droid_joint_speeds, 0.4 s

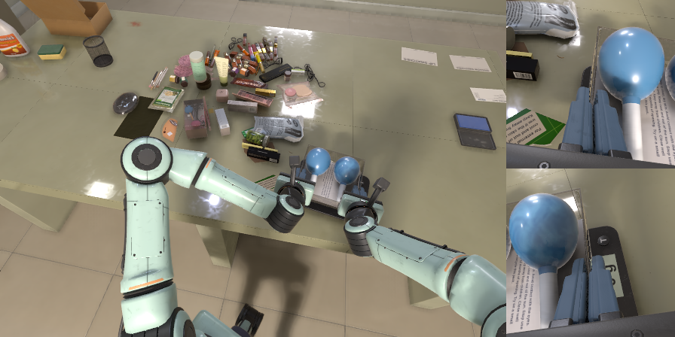R joints -10 33 14 116 39 -37 126, 481 -5 77, 80 18 -58, 22 -98 0, 6. L joints 43 50 70 129 39 -78 107, 446 156 79, 83 18 -53, 21 -98 0, 6. Torso joints 261. Camera 16 38 749, 46 30 -83, 54 -84 0

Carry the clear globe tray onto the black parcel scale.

[0.06, 0.13, 0.02, -0.01, -0.16, -0.09, 0.10, 0.95, -0.03, 0.11, -0.13, -0.01, -0.16, -0.03, 0.05, 0.95, 0.000]
